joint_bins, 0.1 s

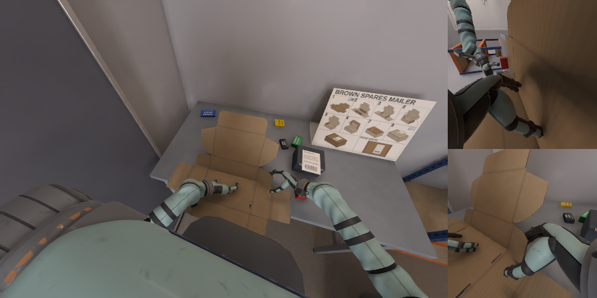R joints 16 32 -37 96 81 -48 33, 394 -55 53, -28 68 -68, 94 34 -5, 61, tips 13 3 105, 17 76 105, 4 76 105. L joints -17 17 -22 113 49 -43 -80, 337 130 11, 71 5 -70, -12 99 -4, 81, tips 11 8 102, 18 -91 103, 3 -90 105. Torso joints 353. Base. Head 22 52. Camera 76 27 656, 55 23 -80, 37 -93 -1

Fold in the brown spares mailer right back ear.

121 121 127 144 89 116 150 190 128 128 128 128 128 128 128 128 128 128 128 128 128 128 128 128 255 128 128 128 128 128 128 128 128 128 128 128 128 128 128 128
